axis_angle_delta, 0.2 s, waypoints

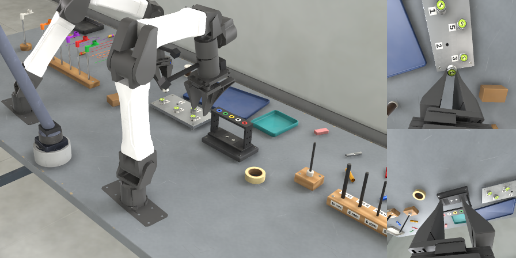R 308 -255 162, 17 0 -99, 1 100 0, 42. L 447 72 57, -6 -27 -96, -96 27 -2, 19. Camera -579 -1245 885, 57 65 -51, 76 -65 3

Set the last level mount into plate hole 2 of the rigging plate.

right position: 0.0 0.0 0.0; rotation: 0.20 0.85 0.49 0.1
left position: 0.4 -4.3 0.7; rotation: 0.86 -0.41 0.31 10.0; gripper: 1.5
